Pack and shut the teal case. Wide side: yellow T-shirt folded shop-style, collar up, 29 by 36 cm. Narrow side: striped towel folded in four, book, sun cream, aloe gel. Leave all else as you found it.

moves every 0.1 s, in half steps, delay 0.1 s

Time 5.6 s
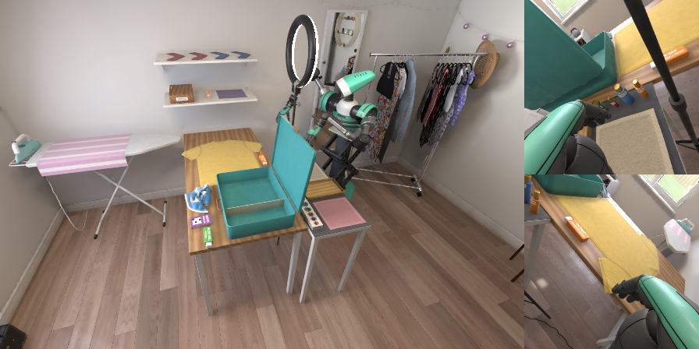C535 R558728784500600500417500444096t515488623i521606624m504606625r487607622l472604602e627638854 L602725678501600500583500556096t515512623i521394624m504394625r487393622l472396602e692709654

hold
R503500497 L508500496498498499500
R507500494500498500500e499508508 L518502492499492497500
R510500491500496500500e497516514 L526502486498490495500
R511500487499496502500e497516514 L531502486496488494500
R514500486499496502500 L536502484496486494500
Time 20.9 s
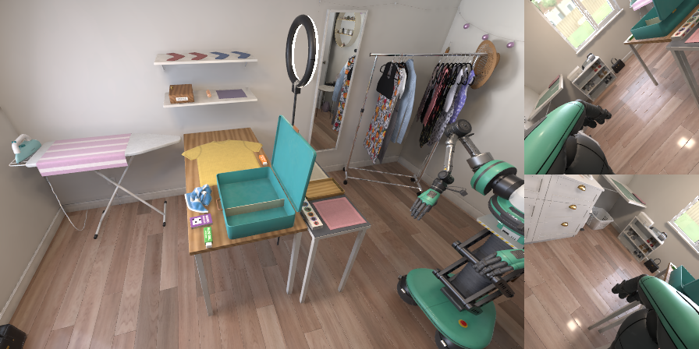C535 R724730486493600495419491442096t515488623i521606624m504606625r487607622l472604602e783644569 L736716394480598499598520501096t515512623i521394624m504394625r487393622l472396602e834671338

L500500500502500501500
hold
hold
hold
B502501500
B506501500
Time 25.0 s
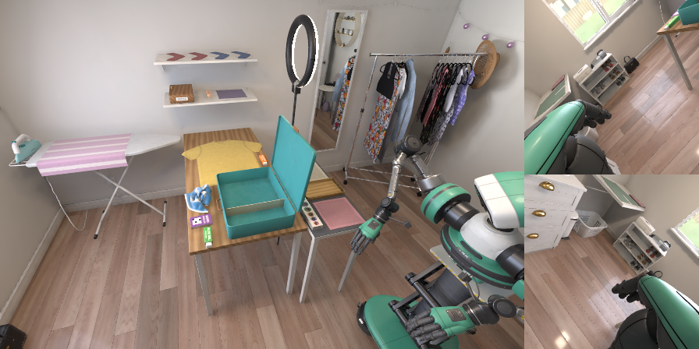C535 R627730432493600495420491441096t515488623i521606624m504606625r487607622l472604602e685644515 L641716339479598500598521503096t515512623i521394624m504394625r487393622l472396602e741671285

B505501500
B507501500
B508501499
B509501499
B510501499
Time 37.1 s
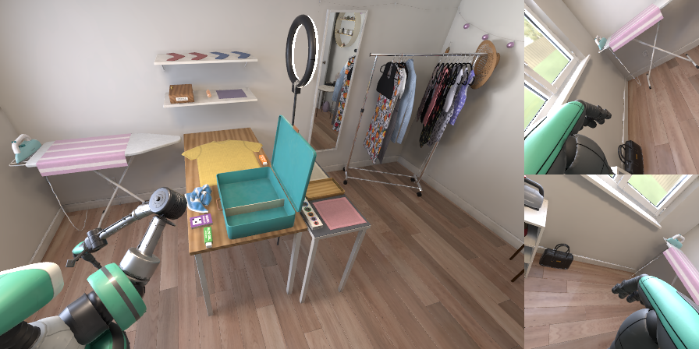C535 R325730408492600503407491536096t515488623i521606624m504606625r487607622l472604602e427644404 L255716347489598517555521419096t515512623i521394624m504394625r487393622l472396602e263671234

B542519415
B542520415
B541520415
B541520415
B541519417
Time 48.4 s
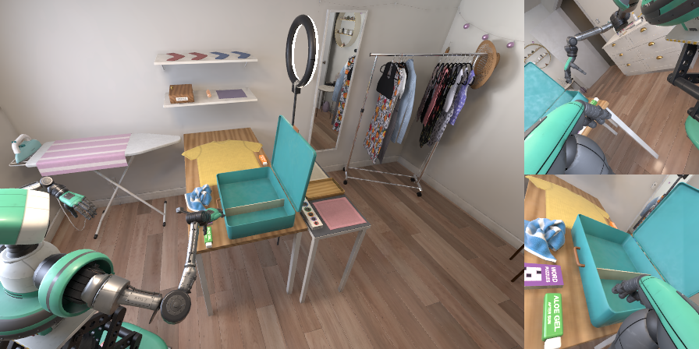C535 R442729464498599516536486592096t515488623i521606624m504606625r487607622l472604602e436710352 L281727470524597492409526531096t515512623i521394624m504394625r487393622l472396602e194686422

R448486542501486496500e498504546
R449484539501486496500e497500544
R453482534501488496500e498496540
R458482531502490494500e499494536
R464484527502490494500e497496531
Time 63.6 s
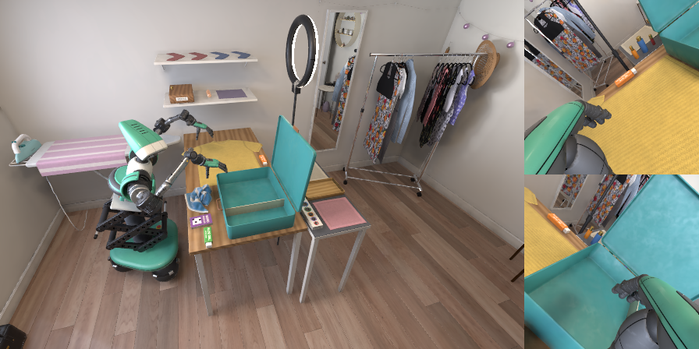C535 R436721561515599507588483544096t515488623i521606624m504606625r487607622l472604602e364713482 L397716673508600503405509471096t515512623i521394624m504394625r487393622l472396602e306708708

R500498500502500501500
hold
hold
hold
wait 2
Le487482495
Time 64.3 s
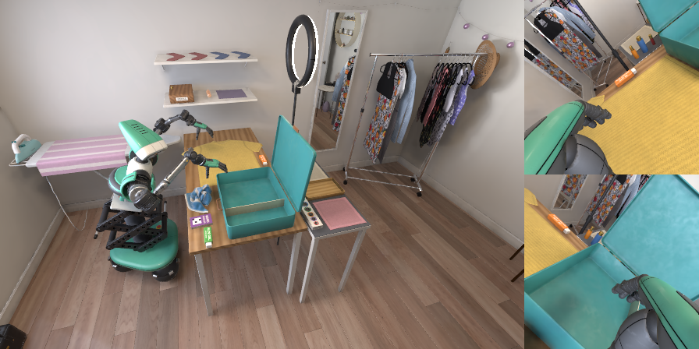C535 R436721561515599508588483544096t515488623i521606624m504606625r487607622l472604602e361710481 L397716673508600503405509471096t515512623i521394624m504394625r487393622l472396602e306709708

Le478470492
R498498499 Le476468491
Le476468489
Le477470487
Le483478489
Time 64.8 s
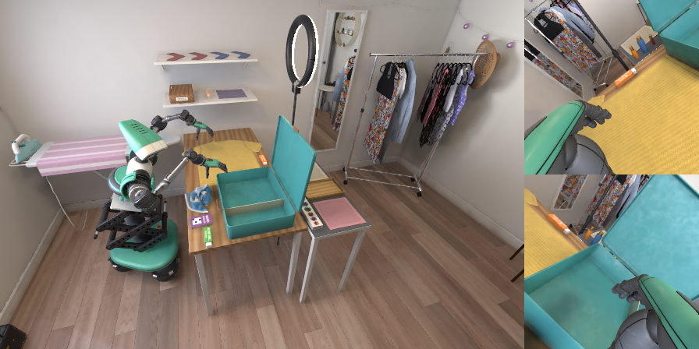C535 R436721561515599508588483544096t515488623i521606624m504606625r487607622l472604602e361710481 L397716673508600503405509471096t515512623i521394624m504394625r487393622l472396602e301702706

hold
hold
hold
hold
hold
B504501500
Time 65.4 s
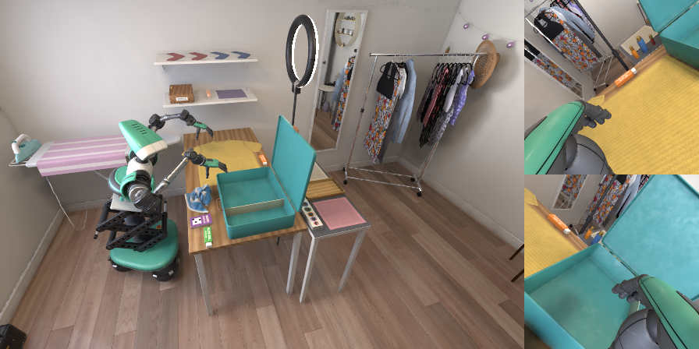C535 R436721561515599508588483544096t515488623i521606624m504606625r487607622l472604602e361710481 L397716673508600503405509471096t515512623i521394624m504394625r487393622l472396602e299699704

B509502499
B515504498
B520505498
B524507497
B528507497
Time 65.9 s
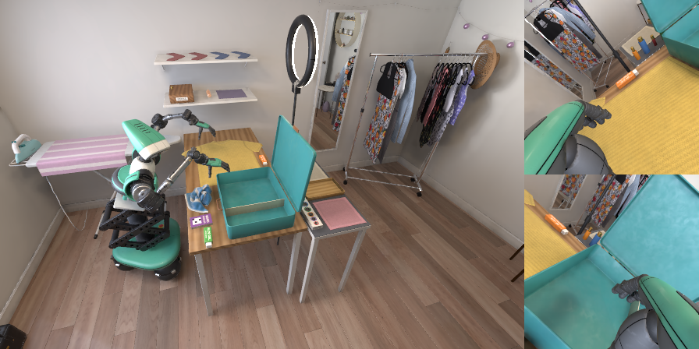C535 R441721564515598508588483544096t515488623i521606624m504606625r487607622l472604602e366710484 L402716676508600503405509472096t515512623i521394624m504394625r487393622l472396602e305699707

B531508496
B534509496
B535510496
B536509496
B536509496
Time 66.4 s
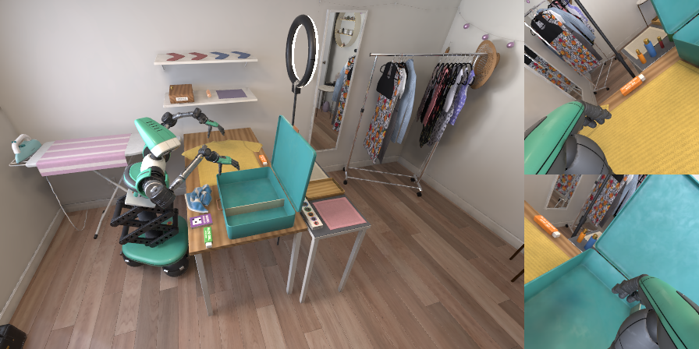C535 R456721571515599508589483543096t515488623i521606624m504606625r487607622l472604602e380710492 L419716684508600503404509473096t515512623i521394624m504394625r487393622l472396602e322699716

B534509496
B532508497
B529508497
B526507497
B521506497
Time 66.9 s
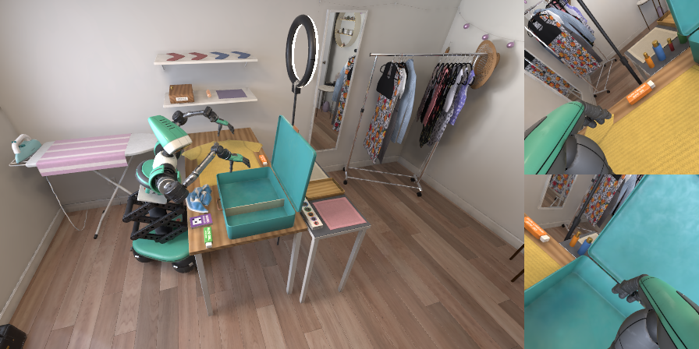C535 R472721578515599508589483541096t515488623i521606624m504606625r487607622l472604602e395710501 L437716691508600502404509474096t515512623i521394624m504394625r487393622l472396602e339699725

B517504498
B511503499
B506501500
hold
hold
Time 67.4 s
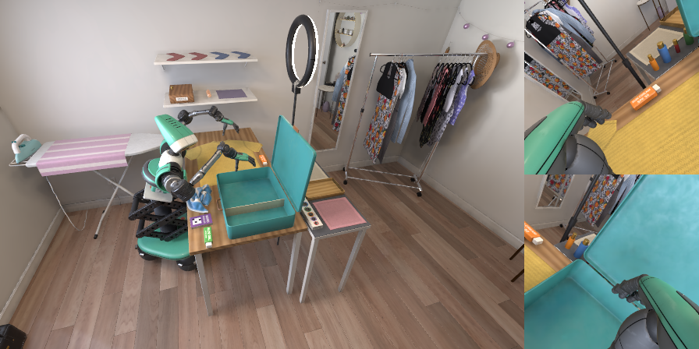C535 R479722581515599507590483541096t515488623i521606624m504606625r487607622l472604602e402710504 L445716695508600502404508475096t515512623i521394624m504394625r487393622l472396602e347699729

hold
hold
R501500503 L501500503m500501500r500501500
R504502512t500506501i500494501m500494500r500494500l500496502 L505504508502500501500t500494501i500506501m500506500r500506500l500504502e507510505
R507504522499502502500t500511501i500489501m500488500r500488500l500491504e520498516 L511510517502502501500t500489501i500511501m500512500r500512500l500509504e514518509
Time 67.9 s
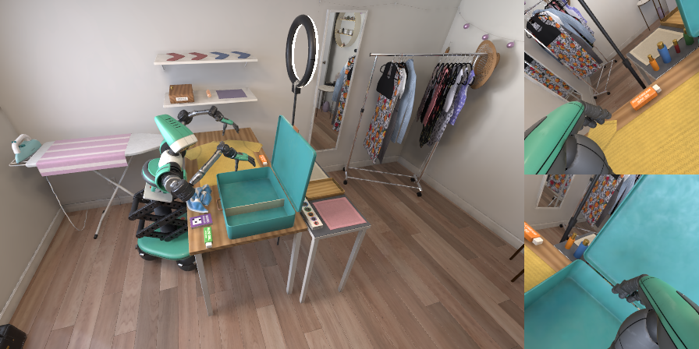C535 R479721581515599507590483541096t515488623i521606624m504606625r487607622l472604602e402710504 L444716695508600502404509475096t515512623i521394624m504394625r488393622l472396602e347699729

R511508534t500511501i500488501m500488500r500488500e530500522 L517518528504502501500t500488501i500512501m500512500r500512500e515524510
R514512542499502504500t500512500i500488500m500488500r500488500e534496530 L523522534504502501500t500487500i500512500m500512500r500512500l500504502e515526510
R518512549499504504500t500512500i500489500m500488500r500488500l501495503e539496538 L528526540506504502500t500488500i500511500m500512500r500512500l501505503e522532510
R521512559499504504500t500512500i500490500m500488500r500488500l501490503e545498545 L530526545506504500500t500488500i500511500m500512500r500512500l501510503e522536510
R522516566499504504500t500512500i500489500m500488500r500488500l500485502e547496552 L536532552508504501500t500499500i500501500m500503500r500505500l500510502e521532508
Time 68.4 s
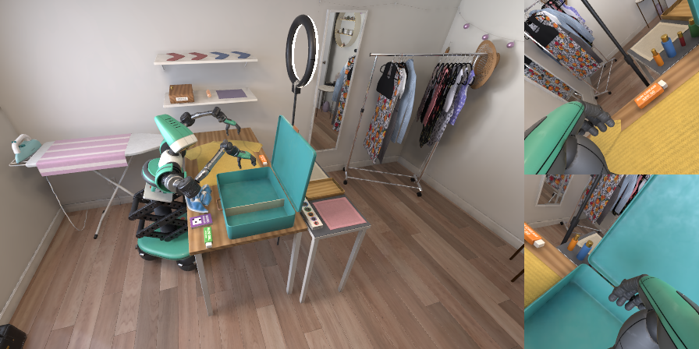C535 R482724591513599506591486539067t515505624i521587626m504588625r488588622l472595607e410709511 L450721702507600506403508477066t515494624i521413626m504412625r488412622l472405607e352706732

R525518571499506504500t500511500i500490500m500489500r500490500l500485501 L539536555507504503500t500489500i500504500m500502500r500504500l500509501
R526518574498506506500t500508499i500496499m500498499r500495500l500493500 L539536557507504503500t500499500i500502500m500502500l500502500
R525518576498504506500t500498500i500498500m500499500l500499500 L540536558508504501500t500497500i500505500m500505500r500504500l500505500
R525518576499504504500t500501500i500498500m500498500r500499500l500499500 L542538558510504502500t500499500i500502500m500501500
R525518576499506504500t501510499i500493500m500496500l500498500 L540538560509506503500t501482497i500509499m500504499l500503500
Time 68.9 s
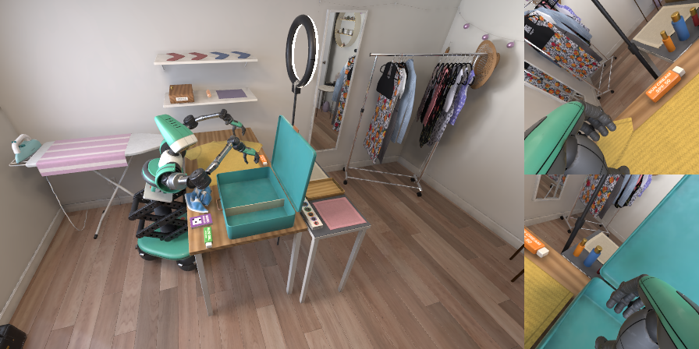C535 R489729610508600503593491535043t515519624i521576625m504577625r488575622l472578609e421706528 L460731718505599512402507482051t515486625i521420626m504420625r488420622l473417609e357712733

R525520576498506506500t500501500i500499500m500499500 L540536560507506503500t500499500i500502500m500502500
R527518576498504506500t500506499i500497499m500498499e521492582 L540536558508504501500t500494499i500505499m500504499
R528520574499504504500t499496500i500502500m500500501 L540538558508504501500t499508501i500497500m500500501
R526522574499506504500m500500501 L540538558508504501500i500498500
R524534567499506504500t500497501 L540538560510504502500m500499500
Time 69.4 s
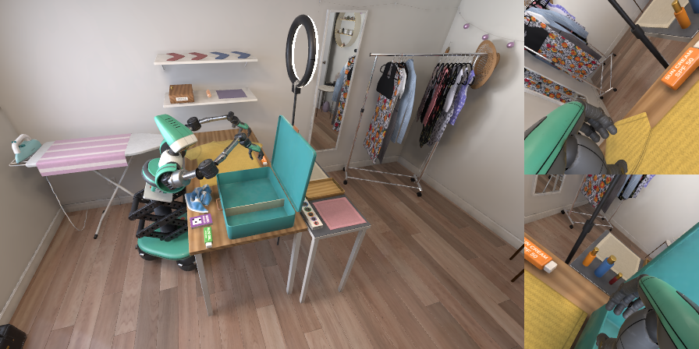C535 R496734631503600501595497531034t515523624i521571625m504573625r488574622l472576609e428704551 L471741735502598520401505487039t515478624i521426625m504423625r488422622l472420609e364715731

R523546558499504502500 L542538560510506502500t500502500
R521562540499502502500 L540540558508506501500
R519570524e510528525 L538542553508504501500e540512479
R515572512e508526507 L532546546508504501500
R511568504e509526499 L526548539509504499500
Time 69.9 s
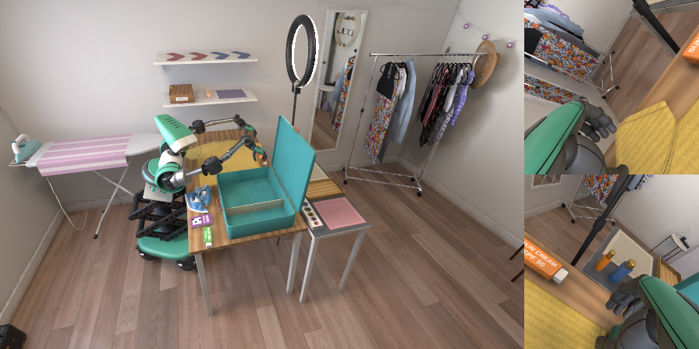C535 R502749645499600499596501528038t515520625i521573625m504574626r488574622l472576609e431711567 L482753751501596527400503492046t515484624i521423625m504423625r488422622l472420609e375719727

R510562502e507522498 L520550531507504498500
R508556501e507524498 L514546525504504500500
R506548502e506522500 L510542519504504500500
R506538502 L510536514504504500500
R504532501 L507530511
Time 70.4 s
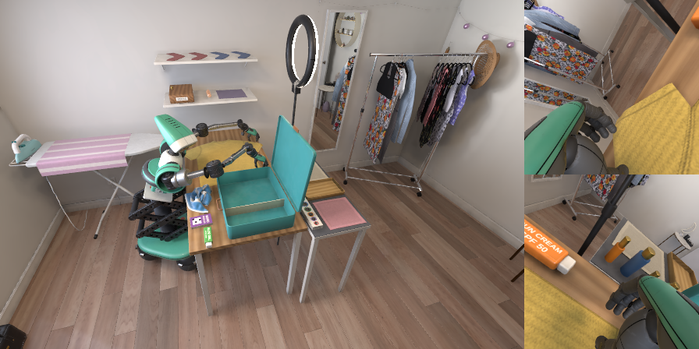C535 R505765646500600500596500528038t515520625i521573625m504574626r488574622l472576609e434717567 L487766760502595533400503496046t515484624i521423625m504423625r488422622l472420609e381725723

R503524499 L505520508503502499500
R500512500 L503510503
R500502500
hold
hold
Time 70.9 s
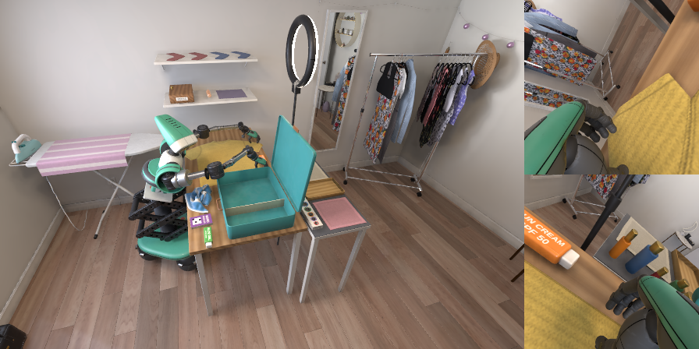C535 R506771646500600500596500528038t515520625i521573625m504574626r488574622l472576609e434720568 L489771761503594534400504498046t515484624i521423625m504423625r488422622l472420609e383728723

hold
hold
hold
L498496499
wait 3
R500502500 L500502500
R498506499 L500506500
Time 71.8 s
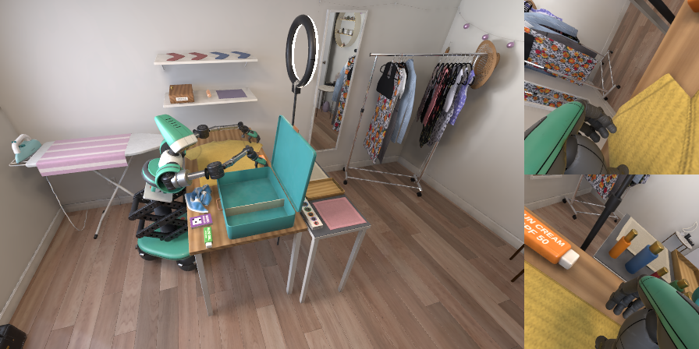C535 R506771646500600500596500528038t515520625i521573625m504574626r488574622l472576609e434720568 L489771761503594534400504498046t515484624i521423625m504423625r488422622l472420609e382728723

R498510499501502498500 L501510498
R498512499 L501512498
R498514499 L500514500501500498500
R496514499501500498500 L497514501
R496514499 L498512499
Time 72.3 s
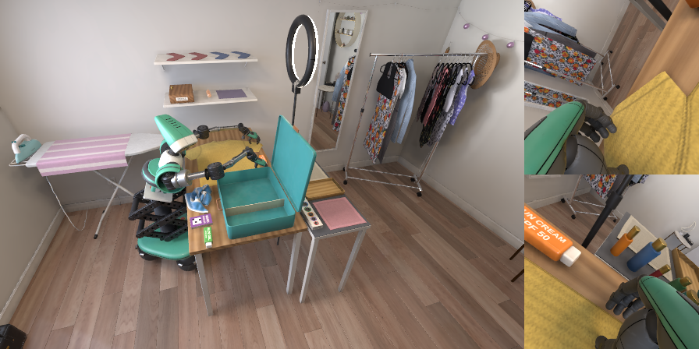C535 R506774646501600500596499528038t515520625i521573625m504574626r488574622l472576609e434721567 L489774761503594534400504498046t515484624i521423625m504423625r488422622l472420609e382729723

R498512499 L500512500
R498510499 L500510500499500497500
R498508499 L500510500
R500510500t500499500
Lt502500500
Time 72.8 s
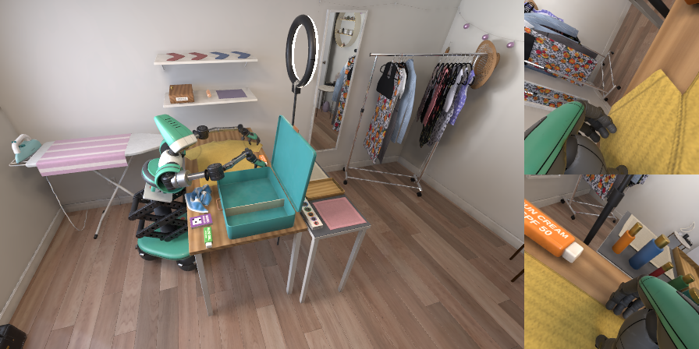C535 R505776646502600501596498528037t515522624i521573625m504574626r488574622l472576609e435722566 L489776761505594534400506498046t513484624i521423625m504423625r488422622l472420609e382730724

Rt499497500 Lt503500500
hold
Rt499501500i500498500m500496499r500497500l500497500 Lt503497500i500502500m500502500r500503500l500503500
R498508499t500503500i500495500m500494499r500495500l500495500 L499508504t502496500i500505500m500504500r500505500l500505500
R496508499r500495500l500495500 L495508502m500504500r500505500l500505500
R496508499501500498500t500503500i500495500m500495500r500495500l500495500 L495508502t502496500i500505500m500504500r500505500l500505500
R496508499i500495500m500496500r500495500l500495500 L495508502t502496500i500505500m500504500r500505500l500505500
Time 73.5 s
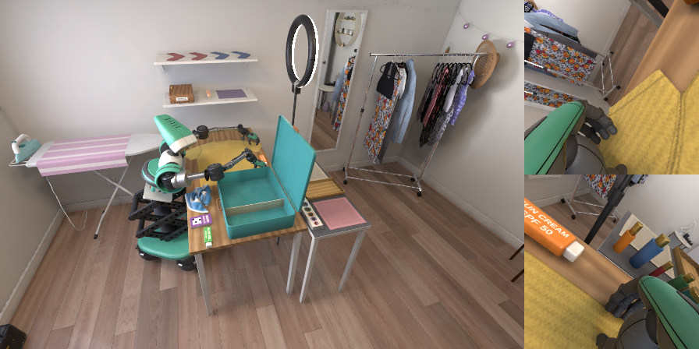C535 R504776646501600501596498528030t515524624i521569625m504568625r488570622l472571609e435722566 L488776761504594534400505498041t513482624i521427625m504426625r488426622l472425609e381730724

R496508499t500502501i500495500m500496500r500495500l500495500 L495508502t502497501m500504500r500505500l500505500
R496508499t500502501i500495500m500496500r500495500l500495500 L493508502t502497501i500505500m500504500r500505500l500505500
R496508499t500502501i500495500m500496500r500495500l500495500 L493508502t502497500i500505500m500504500r500505500l500505500
R496508499t500503500i500495500m500496500r500495500l500495500 L493508502t502496500i500505500m500504500r500505500l500505500
R494508498t500504500i500495500m500496500r500495500l500495500 L495508502t501496500i501505500m500504500r500505500l500505500
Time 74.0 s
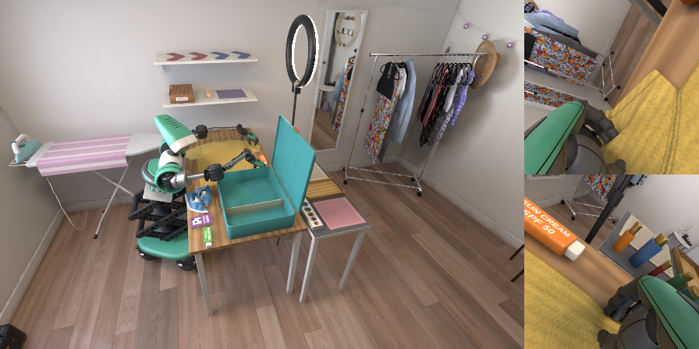C535 R503776645502600501596497528019t515529624i521562626m504562625r488562622l472564609e435721564 L487776761505594534400506498029t514476624i520433625m504432625r488434622l472433609e379730726

R494508500t499504500i500494500m500496500r500494500l500495500 L493508502i501506500m500504501r500505500l500505500
R494508500i500494500m500496501r500494500l501495500 L493508502t501496501i500506500m500504501r500505500l500505500
R494508498t500503500i500493499m500496500r500494500l501495500e499492497 L493508502t501496500i500506499m500505500r500505500l500505500
R494508498t500504500i500493499m500495500r500494500l500495500 L493508502t501495500i500507499m500506499r500505500l500505500
Ri500493499m500495500r500494500l500495500 L493508502t501495500i500506500m500506500r500505500l500505500
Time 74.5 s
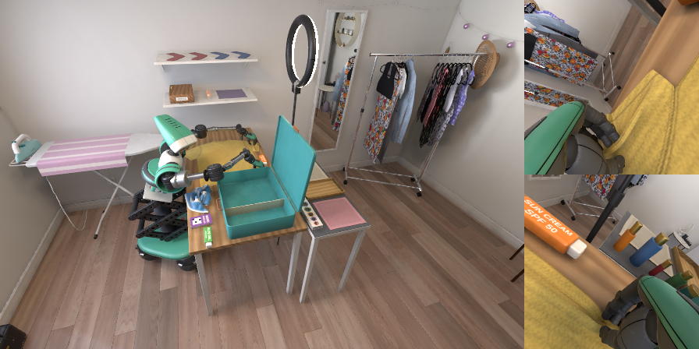C535 R502776645503600501596497528006t515534624i521555626m504556625r488553622l473556609e435720563 L485776761505594534400506498017t514471624i521439626m504439626r488442622l472441609e377730727

Rt500504500m500495500l500495500 L493508502t501495500m500505500r500506500l501505500
R498508499t500505500i500494498m500494500 L493508502t500495500i500506500m500505500r500506500l501506500
Rt500506500i499497499m500494499 Lt500495500i500507499m500505500r500506500l500505500
Rt501516495i498489496m500495497 Lt500495500i500508499m500505500
Rt503531486i497481491m501490494 L497510501t500494500i500507499m500506500
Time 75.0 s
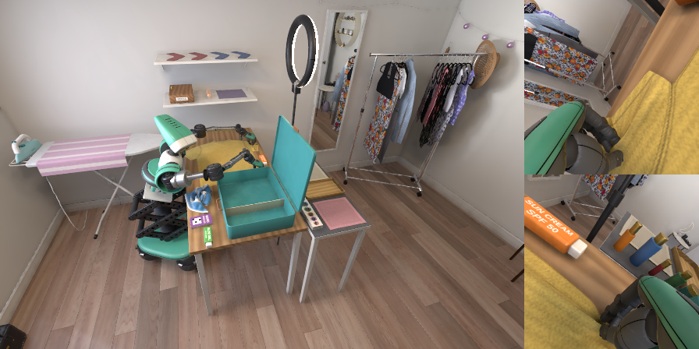C535 R501776645503600501596497528001t515536625i522551626m504551627r488548622l472549609e434720562 L484776761505594534400506498002t515464625i521446626m504447626r488451622l472449609e375730729

R501510498t506542476i497474486m501487492 Lt500493499i500502499
Ri497474487 Lt500495499i500504499m500502499
Rt505541477 Lt502479492i499512495m500507496
Rm497487493 Lt504465484i498520491m501511494
Lt506457475i497526487m501514492
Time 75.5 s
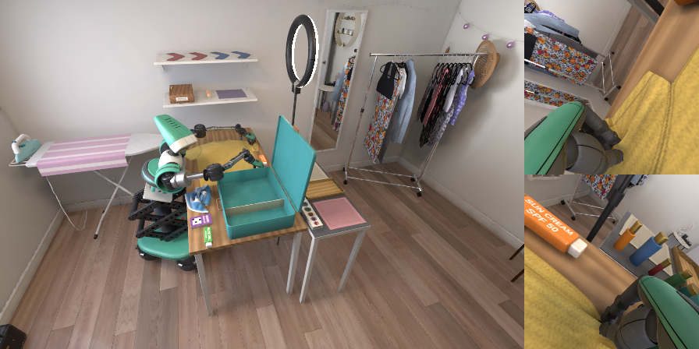C535 R501776645503600501596497528000t517537625i521551626m509551626r488547622l472549609e434720562 L484776761505594534400506498000t515463625i521448626m504450626r488453622l472451609e375730729

Lt506457476
hold
Rm500486493
R500508500 L499508502m499514492
R500504500t505542477 L497504501
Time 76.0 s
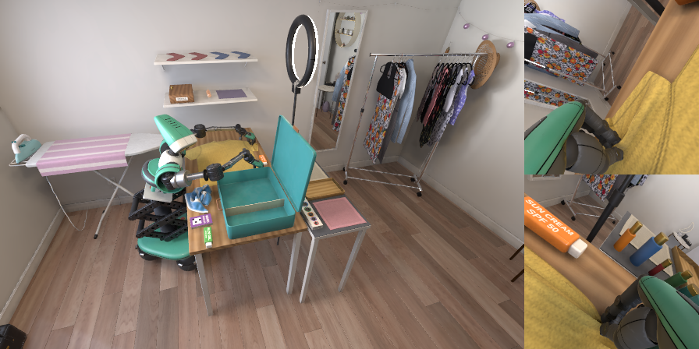C535 R501776645503600501596497528000t515537625i521551626m504551626r488547622l472549609e434720562 L484776761505594534400506498000t516462625i522448626m506450627r488453622l472451609e375730729

R498500499 L496496500
R496494499m504487493 L496486500
R496488499 L494478498t505457476
R496484499 L494474498
R496482499t505540477 L494472498e494484500
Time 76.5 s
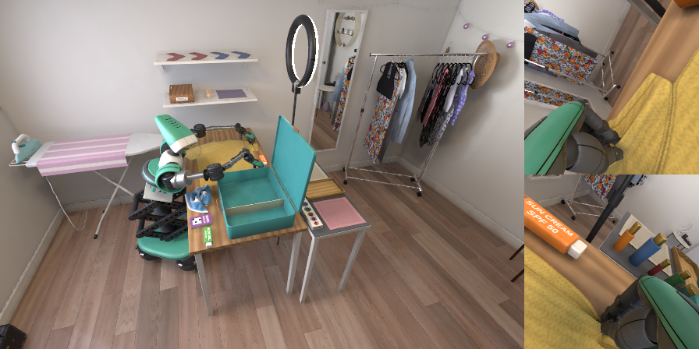C535 R501775645502600501596498527000t516540624i521551626m503546624r488547622l472549609e434719562 L483773761505594534400506498000t516461625i522448626m503453625r488453622l472451609e374728729

R496482499 L494472498e494482500
R496484499 L494476498
R496488499 L494482500
R498490499 L496488499
L498492499
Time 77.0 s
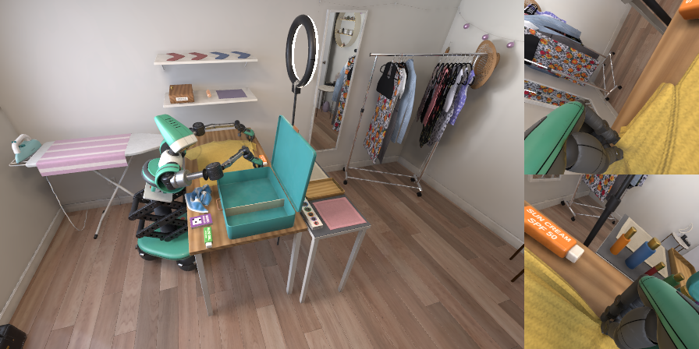C535 R500770644502600501596498528000t516540624i522552626m503545624r488547622l472549609e434717561 L481767761504594534400505498000t516461625i522448626m503453625r488453622l472451609e372725730

hold
L500500500
hold
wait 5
R498496499 L496492499
R496494499 L493484497500498500500
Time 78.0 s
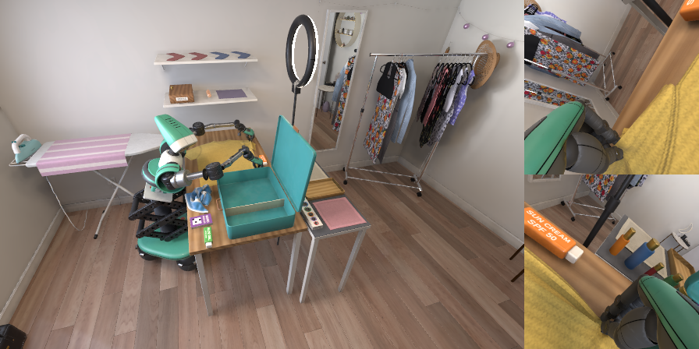C535 R500770644502600501596498527000t516540624i522552626m503545624r488547622l472549609e434717561 L481766761504594534400505498000t516461625i522448626m503453625r488453622l472451609e372725730

R493490497501500498500 L488476498
R491490497 L484474496500496500500
R489490496500500496500 L481470495498494499500
R487488495 L475468493498494499500
R484488496501500496500 L467468490498494499500
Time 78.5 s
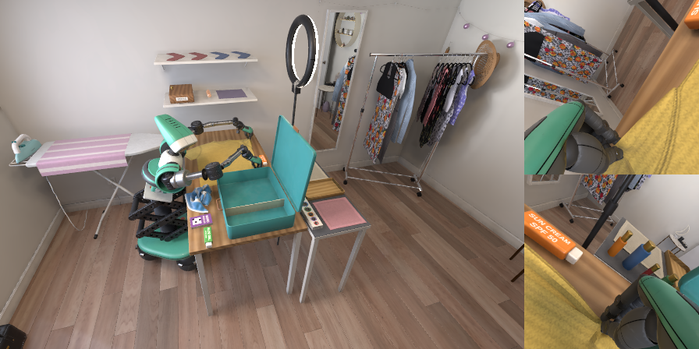C535 R498767644505600501596495527000t516540624i522552626m503545624r488547622l472549609e433715559 L477759759504594534400506494000t516461625i522448626m503453625r488453622l472451609e369723731

R481490495502498494500 L459468489498492499500
R479492494502500494500 L455474488498490499500
R479494492502500494500 L454478487496488499500e455494517
R479496494502500494500 L452484486496488499500e455496513
R477496493502500494500 L450490486496488499500e455500513
